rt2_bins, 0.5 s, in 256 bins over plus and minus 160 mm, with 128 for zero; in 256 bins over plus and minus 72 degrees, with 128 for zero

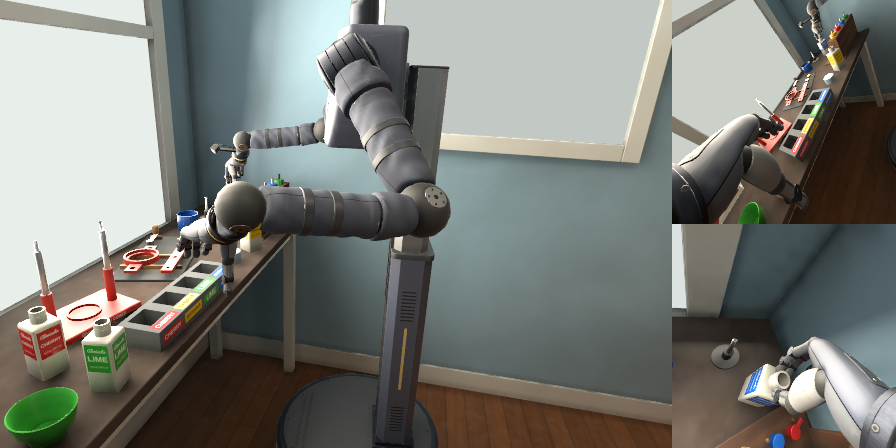R 555 -516 917, 0 0 -100, 58 -82 0, 20, tips 15 28 124, 24 63 125, 6 63 125, -10 40 64, -21 39 58. L 290 432 1015, 18 -19 -96, -65 72 -26, 96, tips 15 12 123, 21 -106 124, 4 -106 125, -13 -107 122, -28 -104 102. Base. Camera 25 1127 1362, 6 -94 -33, -100 -8 4

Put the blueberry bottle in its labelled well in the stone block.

0 128 128 153 128 128 128 242 127 126 129 128 129 128 129 129 128 128 128 125 128 129 126 128 128 128 128 128 128 0 128 128 128 128 128 128 128 128 128 128 128 128 128 128 128 128 128 128
